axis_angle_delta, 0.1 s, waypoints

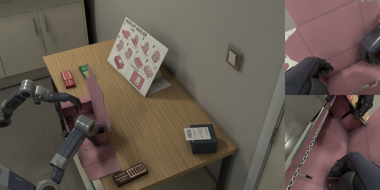R 587 -100 836, 18 -18 -97, 28 95 -13, 6, tips 13 40 124, 20 53 121, 4 70 123, -12 73 122, -28 74 109. L 532 87 901, 28 -31 -91, -95 6 -31, 85, tips 16 4 125, 21 -96 126, 4 -97 125, -12 -94 122, -28 -95 107. Base. Camera 299 -1198 2092, 33 68 -65, 90 -44 0

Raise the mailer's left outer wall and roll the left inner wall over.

right position: 0.0 -0.4 -1.5; rotation: -0.01 0.98 0.21 1.0; gripper: 0.0; thumb: 0.2 0.5 -0.1; index: 0.1 -0.7 -0.3; middle: 0.0 0.1 0.1; little: 0.0 0.0 0.0
left position: 0.2 1.3 -0.2; rotation: 0.81 0.10 0.57 10.0; gripper: 8.2; thumb: -0.1 -0.2 0.0; index: 0.1 -0.1 0.0; middle: 0.0 0.1 0.0; ring: 0.0 0.3 0.0; little: 0.0 0.2 0.1
base: 0.0 0.0 0.0
